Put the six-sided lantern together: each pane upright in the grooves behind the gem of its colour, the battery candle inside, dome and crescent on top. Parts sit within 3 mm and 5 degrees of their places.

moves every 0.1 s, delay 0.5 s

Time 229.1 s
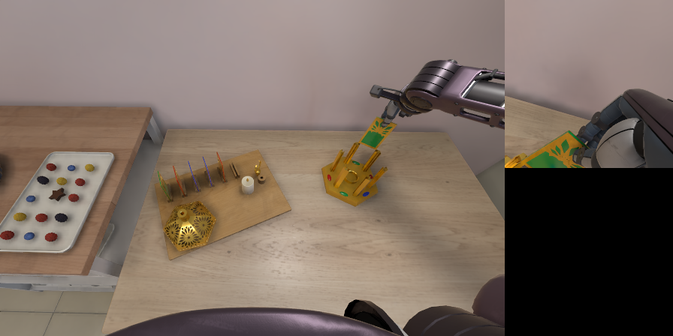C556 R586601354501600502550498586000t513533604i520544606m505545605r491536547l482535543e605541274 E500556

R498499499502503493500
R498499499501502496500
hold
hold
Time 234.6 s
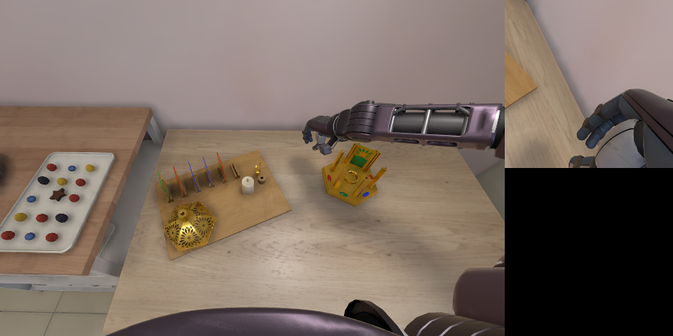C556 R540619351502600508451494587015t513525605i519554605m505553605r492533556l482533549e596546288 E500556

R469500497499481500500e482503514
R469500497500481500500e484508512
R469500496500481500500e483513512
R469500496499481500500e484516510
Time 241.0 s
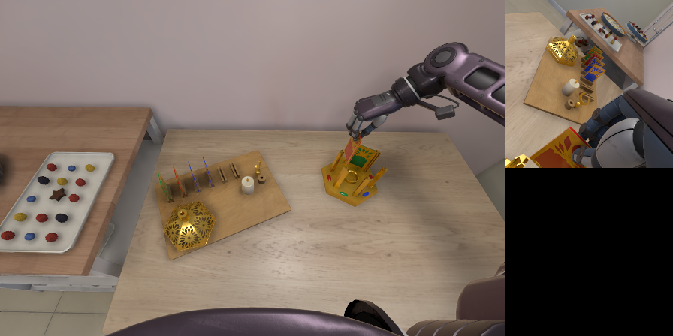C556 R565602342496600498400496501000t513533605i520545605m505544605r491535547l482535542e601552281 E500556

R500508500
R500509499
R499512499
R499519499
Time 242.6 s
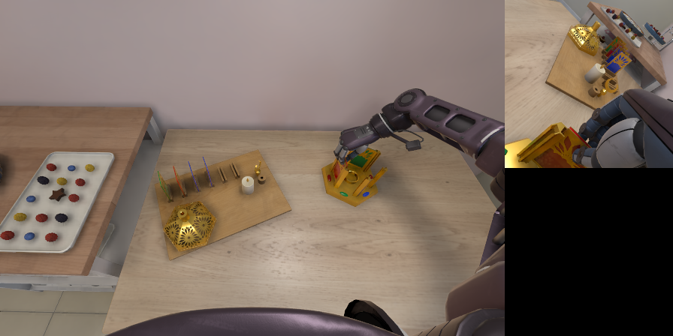C556 R565628342496600499400495492000t513533605i520545605m505544605r491536547l482535542e596564285 E500556

Rt500505498i499498499m500497498
R499500499t500499500i500501500m500501500
Rt500497500i500503500m500503500
Rt500496500i500505500m500504500
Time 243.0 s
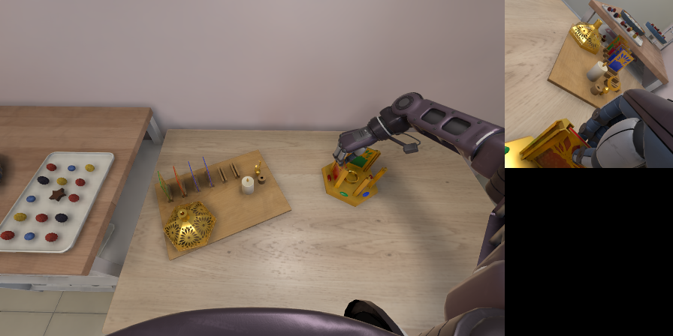C556 R565629342496600499400496492000t513533605i520545605m505543605r491536547l482535542e596564286 E500556

Rt500493500i500508500m500509500r500499502l500499501
Rt500495500i500505501m500507500r500499503l500498504
Rl500499503
R499496499r500499505l501499505
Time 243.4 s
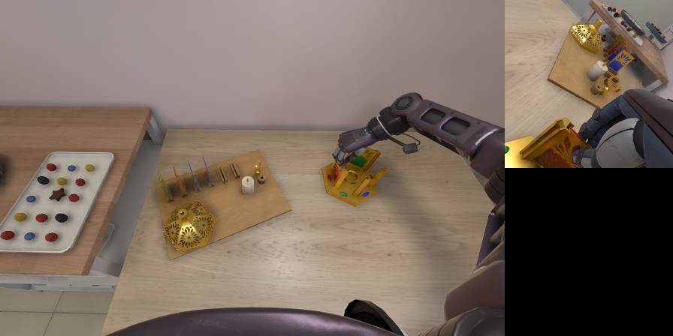C556 R565630342496600499400496492001t513532605i520546605m505545605r491536547l482535542e596564286 E500556

R499488499l501500503
R495479499500499500500r500500504l500500502
R486472499500498500500r500500502l500500501
R473473499500497500500r500500502l500500501
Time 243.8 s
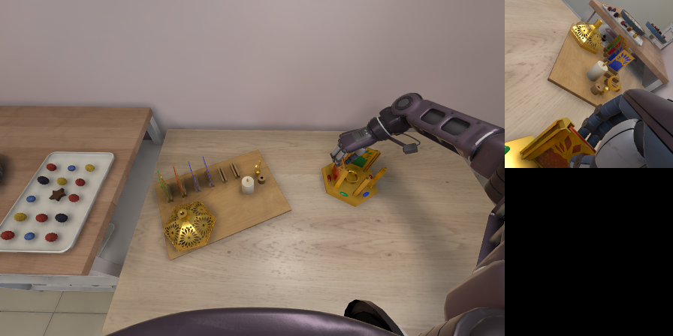C556 R565630342496600499400496492014t513526605i520553605m505553605r491535549l481534545e596564286 E500556

R458482500500496500500e493491510
R449492500500495501500e487496515
R446498499500495501500l501500501e483501518
R445501498500495500500e481501518
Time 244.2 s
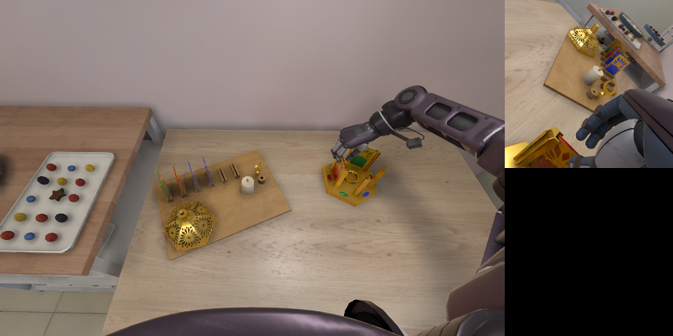C556 R563623342495600499401495491015t513525605i520553606m505553605r491534554l482534548e597562285 E500556

R446502498500496500500e477502521
R445501499500496501500l500499500e474503521
R445502499500496501500e472503520
R445502499500496501500e469503520
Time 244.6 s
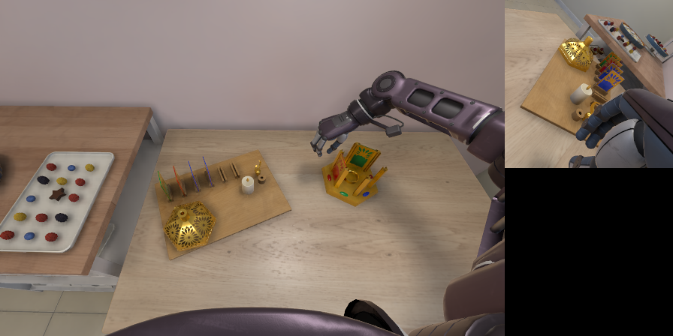C556 R545617342495600499401495485015t513525605i520553606m505553605r491534556l482534549e594559289 E500556

R446501499500496501500e466504519
R445502498500496500500e464504517
R446502498501496500500e460504517
R446501499501495501500e457504515
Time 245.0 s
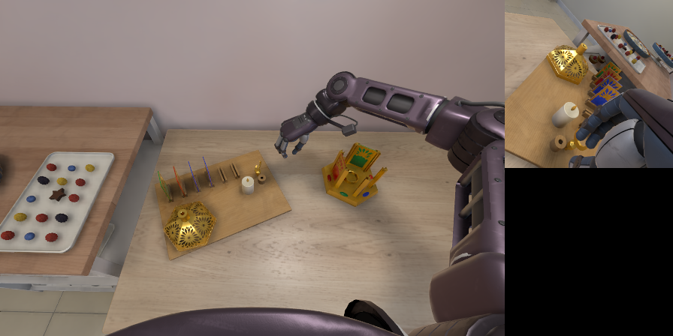C556 R521618342495600498403495478015t513525605i520553606m505553605r491534556l482533550e584559298 E500556

R446502499501496501500e454504513
R448503499500496500500
R451504498500496500500
R459506498501496501500
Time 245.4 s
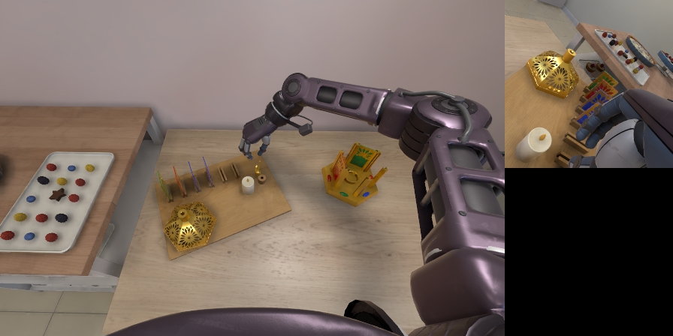C556 R498619342495600497404494472015t513525605i520553606m505553605r491534556l482533550e569561307 E500556

R473508499
R486506499
R495503499
R499500499500499500500
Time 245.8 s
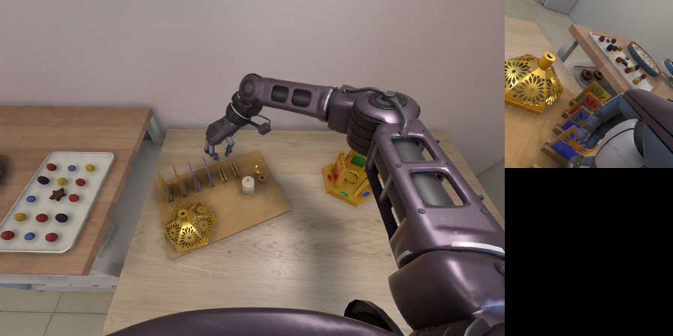C556 R472621342495600497407494465015t513525605i520553606m505553605r491534556l482533550e544564313 E500556

hold
hold
R499504499
R499509499
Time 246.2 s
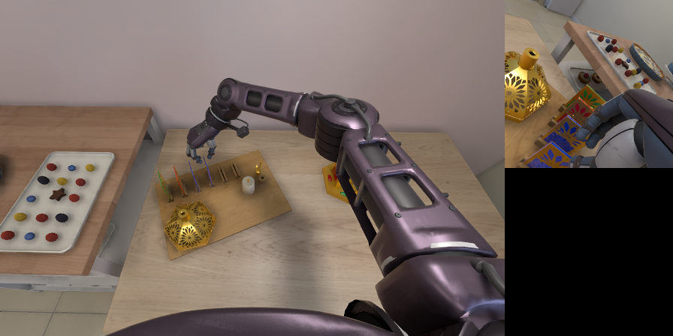C556 R465623342494600497407493463015t513525605i520553606m505553605r491534556l482533550e537566312 E500556

R500513499
R500515499
R499513499
R499510499t500506500i500494500m500495500e496502499
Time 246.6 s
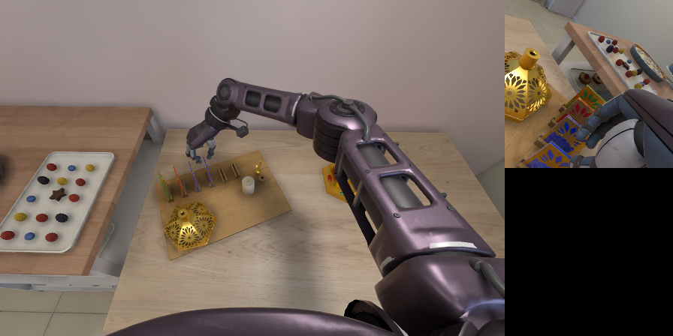C556 R465623342494600497408493462015t513525605i520553606m505553605r491534556l482533550e536567312 E500556

R499507499
Rt500506500i500494500m500495500
R500501499t500506500i500493500m500495500
Rt500506500m500495500
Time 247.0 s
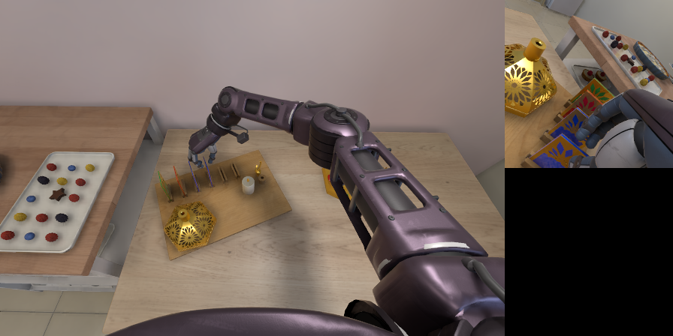C556 R465629342494600497408493462015t513525605i520553606m505553605r491534556l482533550e534570311 E500556

Ri500495499m500495500
Rt500505498i499496498m500499499
R500498499t501510496i498495498m500498498r500500498l500500499
R500492499t502516493i498494497m499497497l501500498
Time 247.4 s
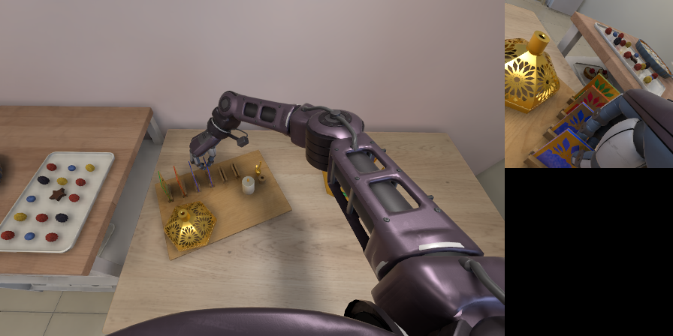C556 R465632342494600497408493462004t513531605i520547606m505548605r491534556l482533550e533571311 E500556

R500483499500501500500t502516494i499495498m499496498r500500497
R502472499500504500500i499495498l501501498
R506466500500508500500t502514495r500500498l501500498
R517467501500513499500r500500498
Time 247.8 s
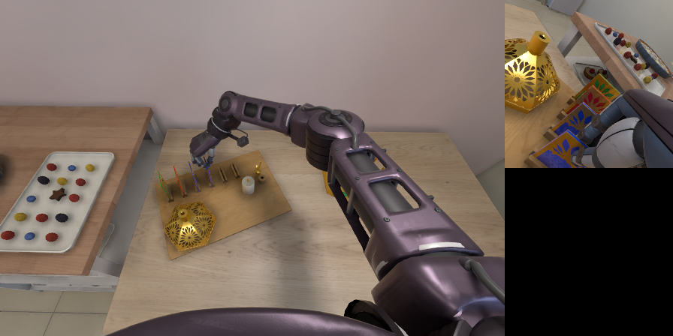C556 R465632342494600497408493462000t512531606i520543606m505545605r491534556l482533550e533571311 E500556

R528473502500516499500r500500498l500500498e542473500
R537480503500517500500e546475496
R543485504500518500500r500500498l500500498
R548489505500518500500
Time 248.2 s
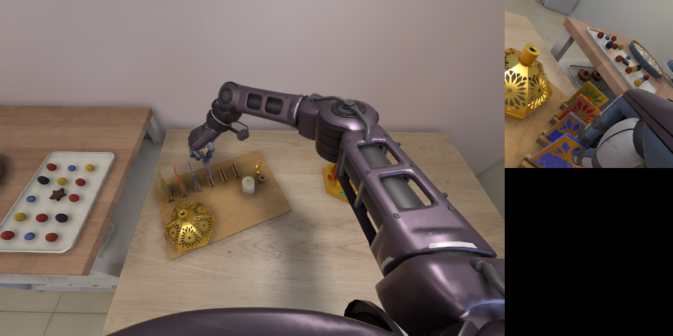C556 R466621342494600498405494468000t512532605i520542605m505545605r491534553l483533547e540564313 E500556

R551490505499518500500r500501498l500501498
R551491505499517500500
R552491505500517499500e539483479
R552491505500518499500
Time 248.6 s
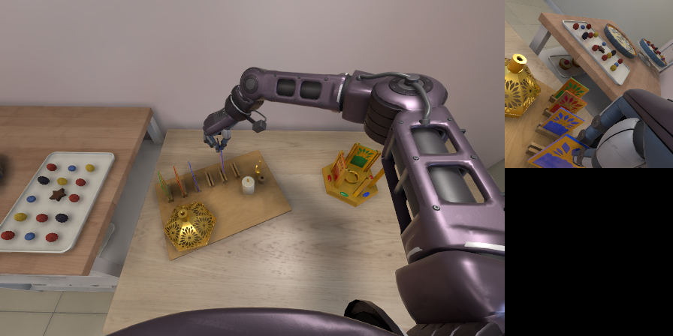C556 R481612344494600500400494494000t512532605i520542605m505545605r492533551l482533545e559554311 E500556

R551490505500518499500m500495497r500501499l500501500
R551491505500517499500
R552491505499518499500e529491473
R551490505499518500500e526491473
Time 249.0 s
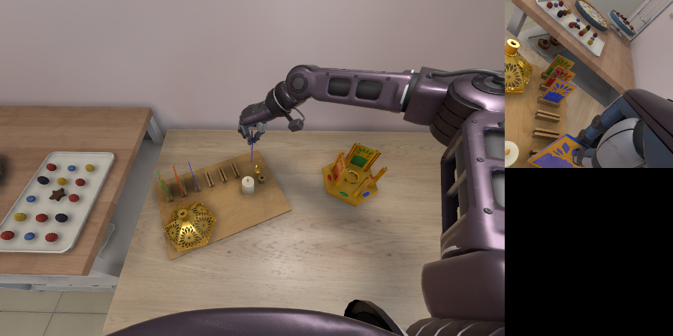C556 R501608346494600500402494517000t512532605i520542605m505545605r492534549l482534543e574550305 E500556

R551490505500517499500
R551491506500517499500t503515495r500501499
R551491506500518499500
R550491505500518499500
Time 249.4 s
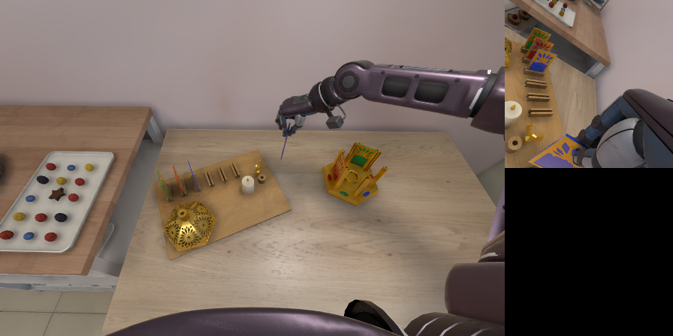C556 R527603349495600502411495546000t512532605i520542605m505545605r492535548l482535543e592543291 E500556

R546493504500518499500e512496480
R540497504500517499500
R533500504500515499500
R522505502500511500500
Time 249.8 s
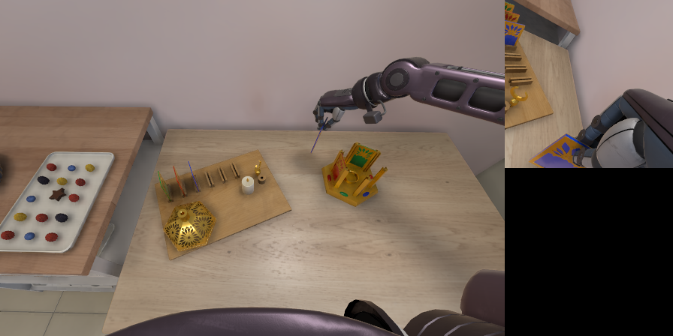C556 R547600351495600503425495565000t512532605i520542605m505545604r492536547l482535543e600543282 E500556

R513508501500507500500
R505506500500503499500
R500502500
hold
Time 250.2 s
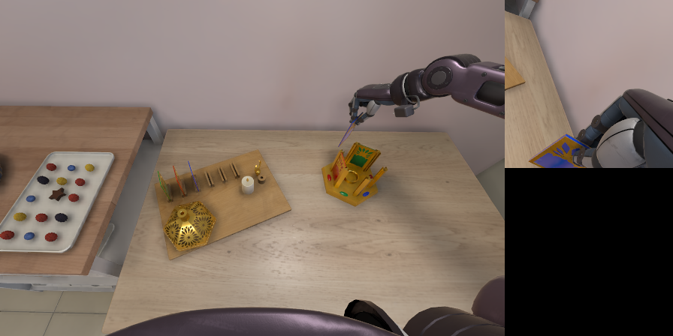C556 R567598353497600503444495583000t512532605i520542605m505545605r492536547l482535543e605542273 E500556

Rt504515494
R499500499500501500500
R498500500499505500500
R497500500498509500500
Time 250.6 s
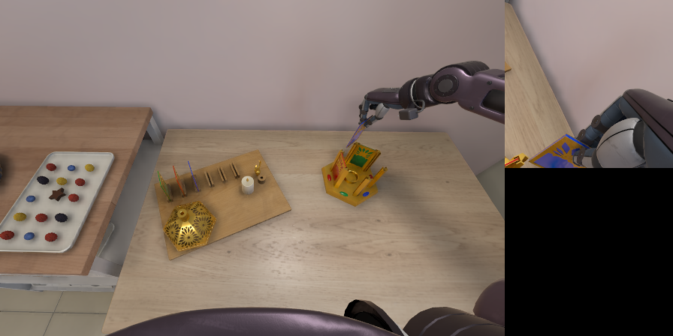C556 R573601354497600504452496588000t512532605i520542605m505545605r492536547l482535543e606543271 E500556

R497500500497510499500
R498500501497510499500
hold
R498499500500502500500
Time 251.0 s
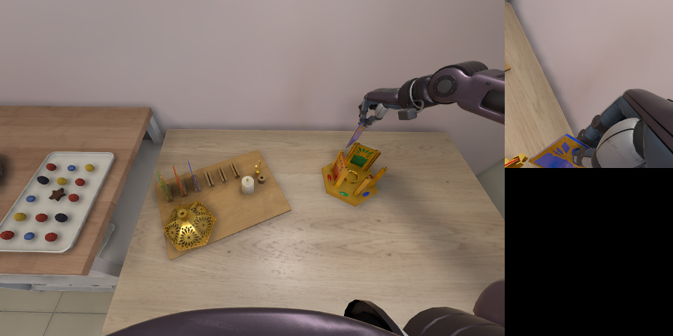C556 R573601354498600503453496588000t512532605i520542606m505545604r492536547l482535543e606543271 E500556

R499499499
hold
hold
hold
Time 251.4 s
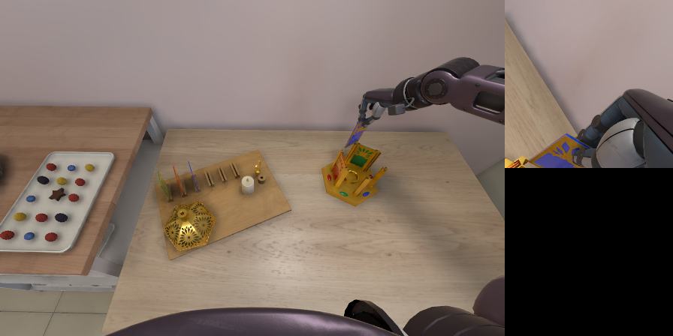C556 R572601354498600499467500594000t512532605i520542606m505545604r492536547l482535543e606541273 E500556

R499503499500499500500
R499506499501498501500
R499507499
R499508499
R499510499
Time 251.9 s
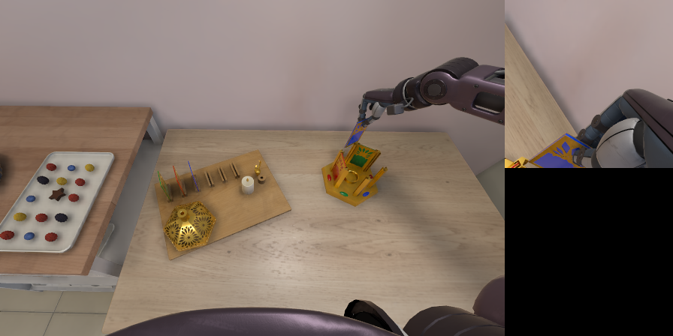C556 R572601354498600500467500594000t512532605i520542606m505545604r492536547l482535543e605541273 E500556

R499514499
R499521499
R499528499
R499531499
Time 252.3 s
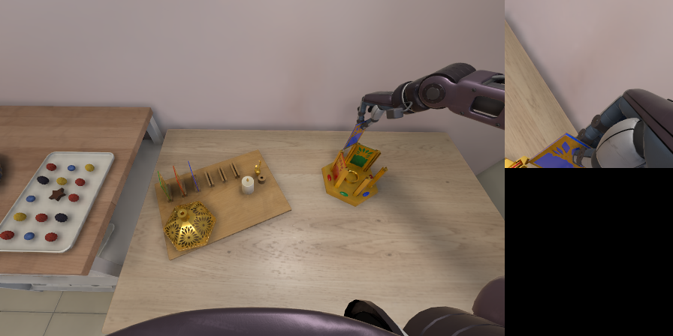C556 R572604354497600501465498594000t512532605i520542606m505545604r492536547l482535543e606543273 E500556

R498531499
R499527499e498515506
R499521499
R499515499
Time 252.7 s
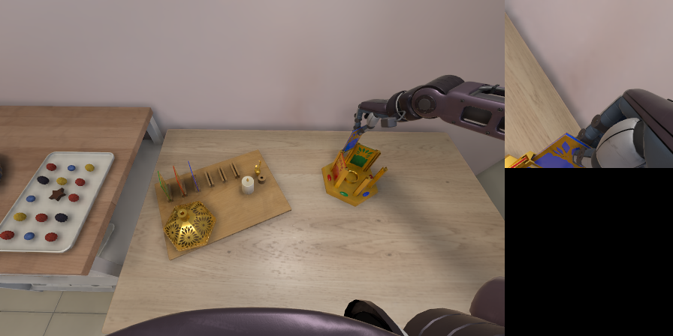C556 R572612354497600500465499594000t512533605i520543606m505545604r492536547l482535543e605546275 E500556

R499509499
R499505499
hold
hold
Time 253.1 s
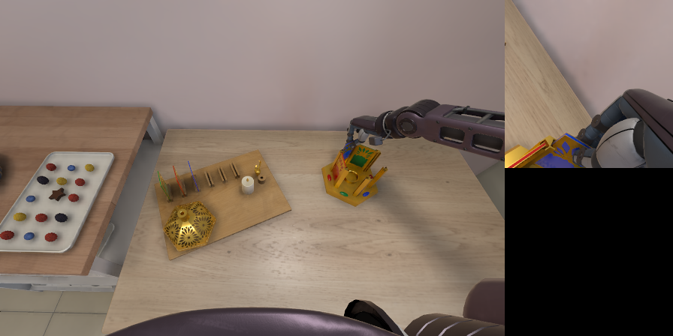C556 R572625354497600500465499594000t512533605i520543606m505545604r492536547l482535543e604551277 E500556

hold
Rt502508497i499498499m500498499
R499500499t501500500i500501500m500499500
Rt500498500i500502501m500502500
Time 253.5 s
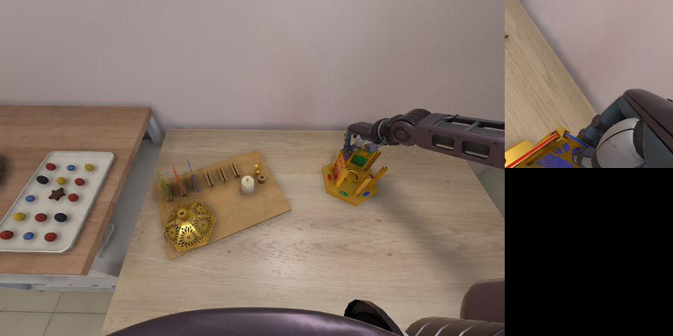C556 R572628354497600500465499594000t512533605i520543606m505545604r492536547l482535543e603552278 E500556

Rt500496500i500505501m500504500
Rt500493499i500513500m500509500r500500501l500500501
Ri501514499m500507500r500499504l500499503
Rt501497500i500511500m500503501r500499503
R498498500i500502499r500498505l501498504e499496501
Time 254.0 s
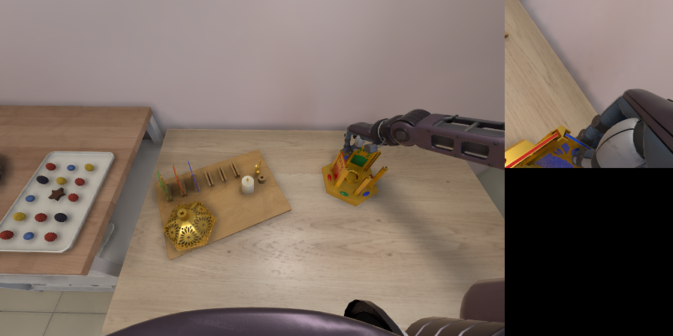C556 R572629354497600501465498594001t512530605i520543606m505546605r492536547l482535543e603553278 E500556

R498492500r500500503l500500503e500493500
R497484499500499500500t500501500r500501503
R492476498500495500500r500500502l500500501
R485471497500490500500i500499500m500501500l501499502
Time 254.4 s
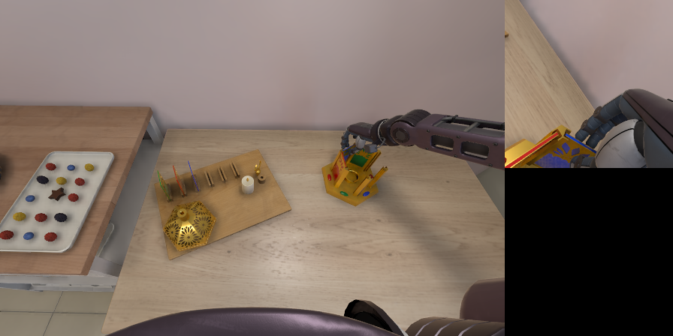C556 R572629354497600501465499594016t512525604i520554606m505553605r492535549l482534545e603553278 E500556

R476478496500486500500l500500501
R468488495500483500500r500499501l500500501
R460495494500482501500
R456498493500483501500e489500515
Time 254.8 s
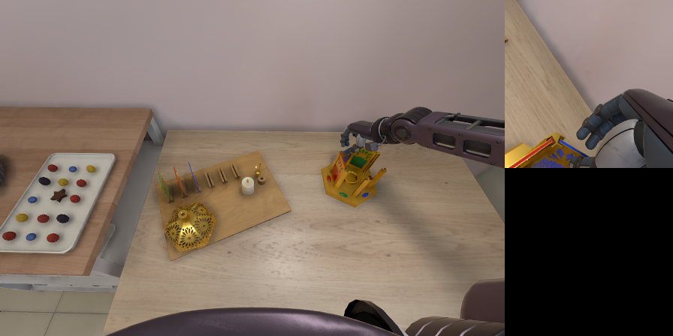C556 R570624354497600501462498593015t513525605i520554605m505553606r492535554l482534548e604551277 E500556

R452500492501482501500e486499519
R449501492501482501500
R448502491500482501500
R448501492500482500500
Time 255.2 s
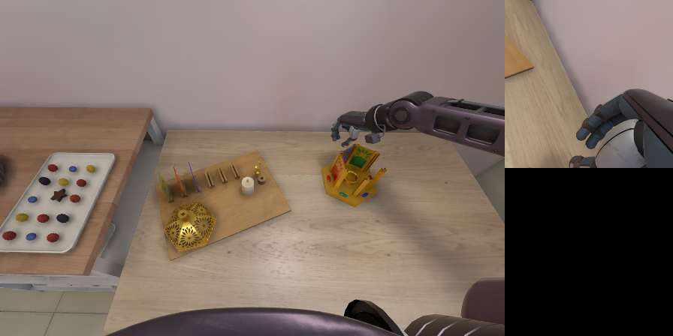C556 R558618352497600500441498581015t513525605i520553605m505554606r492534555l482533550e602550280 E500556

R449502492500482500500
R449502492501482501500e475506522
R449501491501482501500e474506521
R450501492501482501500e472508520
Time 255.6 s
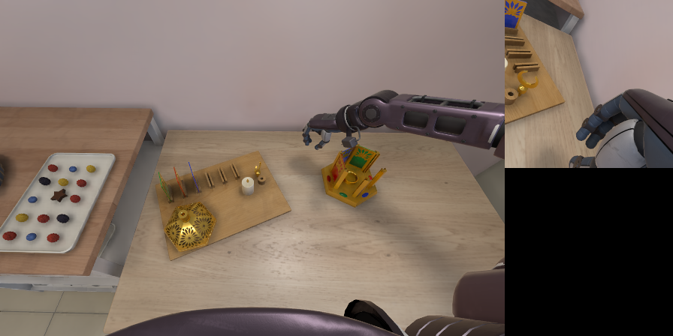C556 R536618349496600500422497562015t513525605i520553605m505554606r492534555l482533550e595550288 E500556

R450501492500482501500e468510520
R449501492500482501500e465510519
R449502492501482501500e463512517
R449501492501482501500e459512516
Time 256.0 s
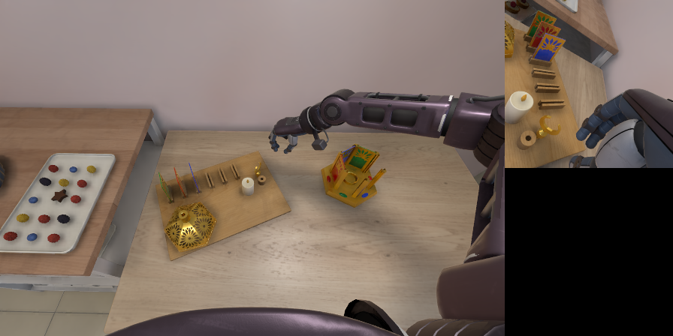C556 R517620346496600499409496541015t513525605i520553605m505554606r492534555l482533550e587553296 E500556

R449502492501482500500e455512514
R449502492501482500500e454513510
R452501492500482501500e453512507
R455502492500483501500
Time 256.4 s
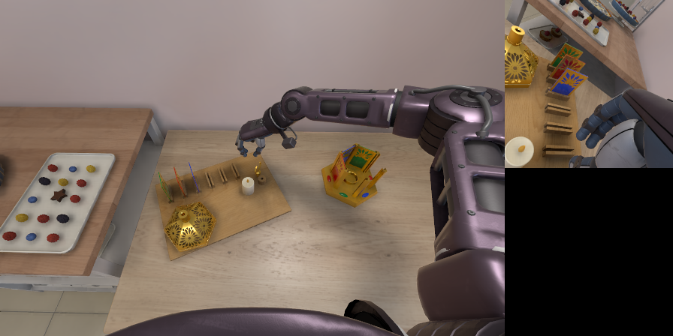C556 R492620343495600498401495511015t513525605i520553605m505554606r492534555l482533550e569558307 E500556

R460503493501484501500
R467505494501485501500
R476506496501490500500
R484507497501495500500
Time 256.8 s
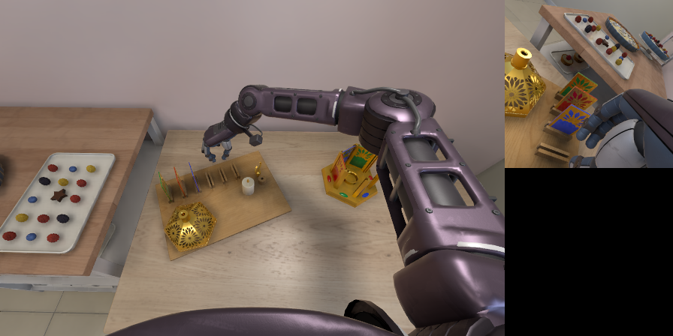C556 R473621340495600498401495487015t513525605i520553605m505554606r492534555l482533550e554562312 E500556

R492505498
R498501499500499500500
R500499499
hold
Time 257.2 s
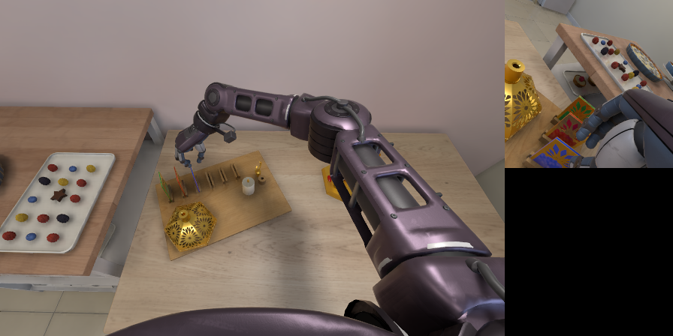C556 R457623338494600496407494464015t513525605i520553605m505554606r492534555l482533550e534567312 E500556

R500501499
R500504499
R500508499501501500500
R500512499
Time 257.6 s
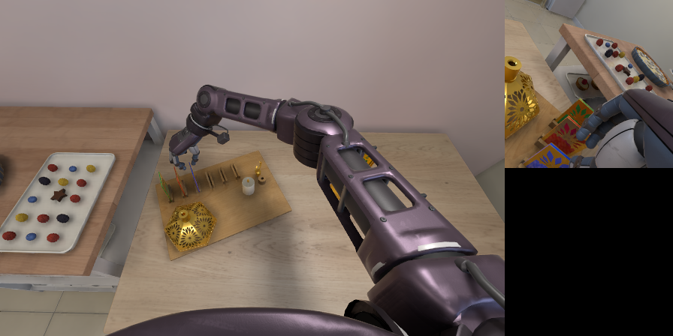C556 R454624338495600497408494461015t513525605i520553605m505554606r492534555l482533550e527569311 E500556

R501515500
R501514499
R500510499500501500500t500505500i500495500m500494500
R500506499
R500502499t500505500i500495500m500494500
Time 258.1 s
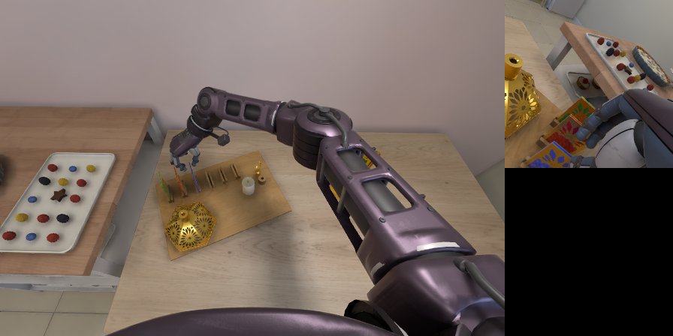C556 R454627338495600497408494461015t513525605i520553605m505554606r492534555l482533550e527571311 E500556

Rt500505500i500495500m500494499
Rt500505500i500495500m500494500
Rt500505500i500495500
Rt500503499i500499499m500499499
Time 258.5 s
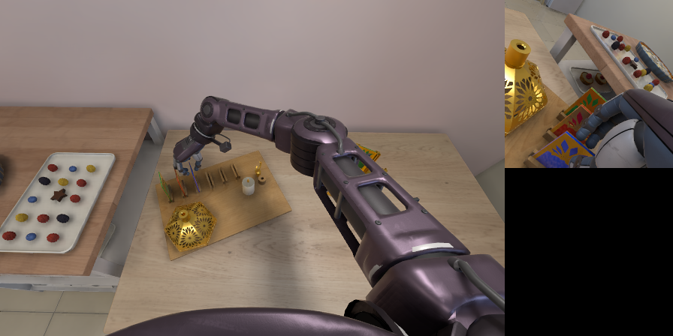C556 R455633338495600497408494462011t513527605i520551605m505551606r492534555l482533550e526574310 E500556

Rt501508496i499498498m500497497r500500499l501500499
Rt501513494i498496497m500495496r500500497l501500498
R500500499t501512495
R500500499t501511496m499494497l500500498
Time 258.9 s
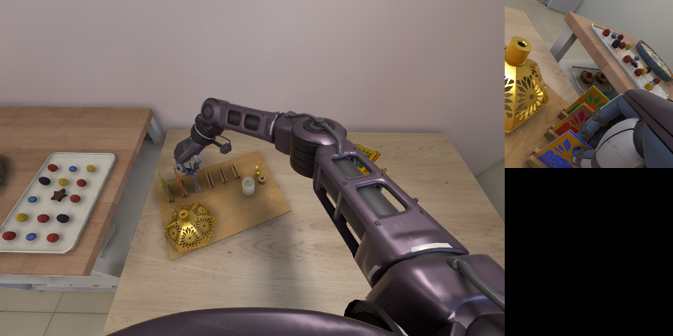C556 R455633338494600497408494462001t513532605i520546606m505545606r492534555l482533550e526574310 E500556

Rr500500498l500500498
Rr500500498
Rr500500498l500500498
hold
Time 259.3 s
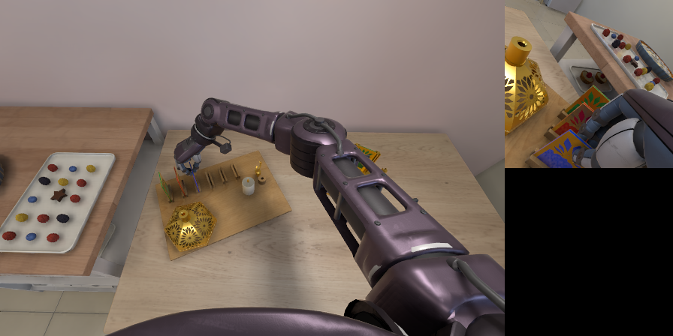C556 R455633338495600497408494462000t513533604i520545605m506545605r492534554l482533549e526574310 E500556

R500495499r500500498l500501498
R500488499
R504479499501501500500
R511471498500504500500r500501499l500501498
R523470498500509500500
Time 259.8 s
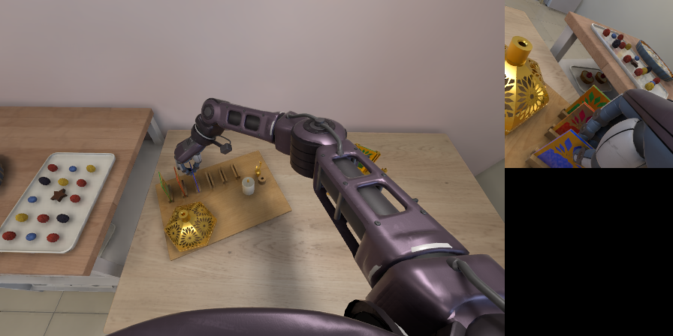C556 R455633338494600497408494462000t513533604i519545605m505545605r492533551l482533546e526574310 E500556

R534476497500514500500
R542480496500517500500r499501499
R548482496500517499500
R550483496499516499500e555478489
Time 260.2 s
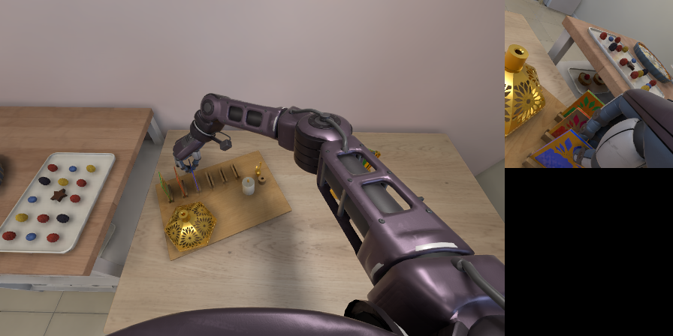C556 R456628338495600498407494463000t513533604i519545605m505545605r492533549l482534544e529571311 E500556

R551484496499516500500e553479484
R551484496500516500500e552482479
R550484495500516499500e548482476
R550484496500516499500e544485473
